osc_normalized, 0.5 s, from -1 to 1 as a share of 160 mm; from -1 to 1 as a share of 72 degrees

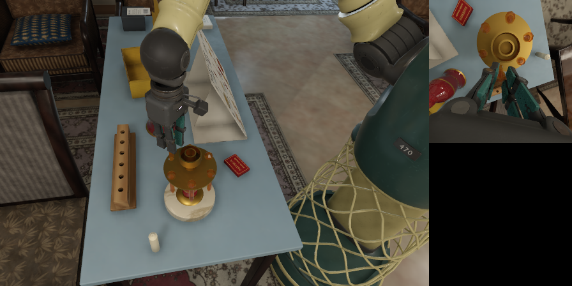R 672 -317 236, 1 0 -100, 89 46 1, 17. Base. Camera 850 91 747, -40 -52 -76, -84 53 7

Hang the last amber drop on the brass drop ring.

[-0.001, 0.000, -0.272, 0.000, 0.000, 0.000, 1.00, 0.000, 0.000, 0.000]
